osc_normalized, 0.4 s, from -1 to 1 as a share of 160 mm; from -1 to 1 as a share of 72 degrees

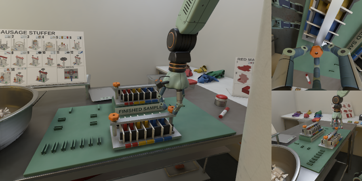R 329 -56 975, 1 0 -100, 96 -27 1, 38, tips 0 -27 147, 24 14 146, -23 14 147. Base. Camera -62 267 1225, 86 -36 -35, -38 -92 2

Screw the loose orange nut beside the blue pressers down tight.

[-0.001, 0.000, 0.000, -0.003, 0.005, 0.713, 0.46, 0.000, 0.000, 0.000, 0.000, 0.000, 0.000, 0.000, 0.000, 0.000, 0.000, 0.000, 0.000]
